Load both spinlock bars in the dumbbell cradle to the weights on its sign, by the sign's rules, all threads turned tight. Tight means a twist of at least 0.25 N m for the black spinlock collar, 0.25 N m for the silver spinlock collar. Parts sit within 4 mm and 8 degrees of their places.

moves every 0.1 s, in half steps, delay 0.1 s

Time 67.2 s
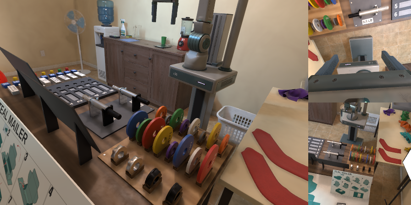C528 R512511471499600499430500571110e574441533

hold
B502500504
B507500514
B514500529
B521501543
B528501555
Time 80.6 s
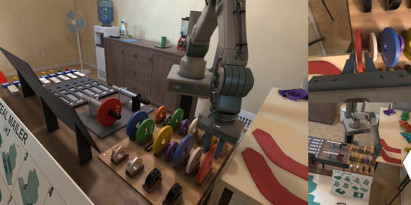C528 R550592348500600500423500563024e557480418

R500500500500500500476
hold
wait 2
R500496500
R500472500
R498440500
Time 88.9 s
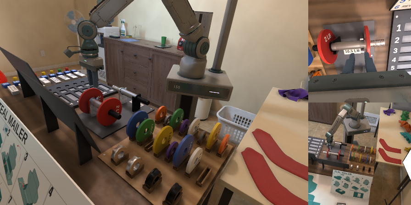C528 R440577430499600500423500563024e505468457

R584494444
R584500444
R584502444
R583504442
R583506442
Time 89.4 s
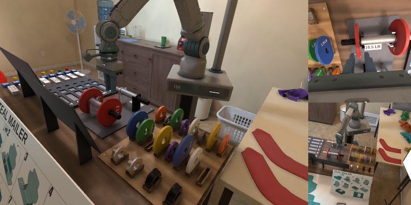C528 R463577415499600500423500563024e519462452

R584508444
R584512444502500500500
R580520445
R573526451
R550532466
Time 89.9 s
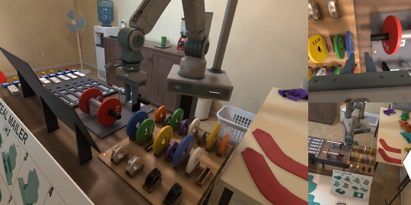C528 R486580400499600501423499563024e530460446

R527532482
R509520494
R504508499
hold
hold
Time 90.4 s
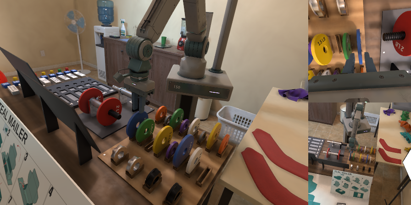C528 R491586396500600501423499563024e532463441

hold
hold
R498500500
hold
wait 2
R500520500
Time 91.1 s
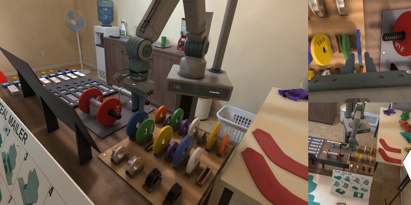C528 R491586396500600501423500563024e531463441

R498538500
R498538500
R500524500
R500510502
R500504500
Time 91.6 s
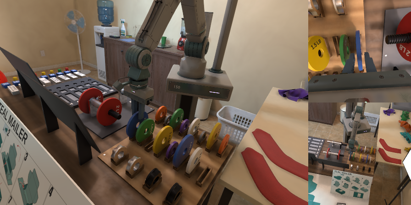C528 R491593396500600501423499563024e529466438

hold
R500500500500500500476
hold
hold
hold
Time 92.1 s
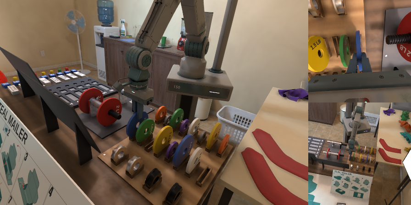C528 R491593396500600500423500563010e529467438

R500494500
R500472500
R498444502
R495414505
R488394509
R477390516
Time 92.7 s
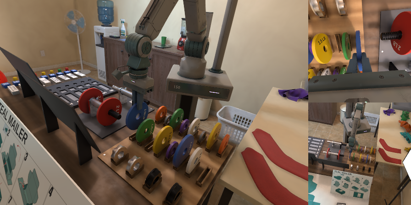C528 R490581397500600501423499563010e532462442

R463400525
R449416536
R435430546
R426448554
R419464558
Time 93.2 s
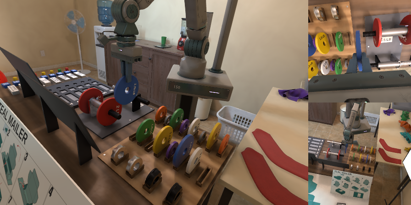C528 R477558406500600501423500563010e534454455

R415478558
R415488560
R416494562
R416494562
R416496562498500500500
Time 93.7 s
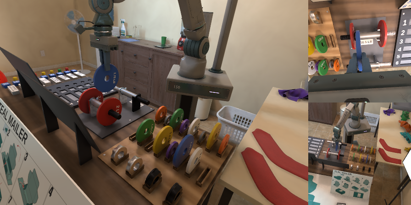C528 R453555422500600501423500563010e524456459

R413496561
R416496562
R415496560
R423496557
R430500551
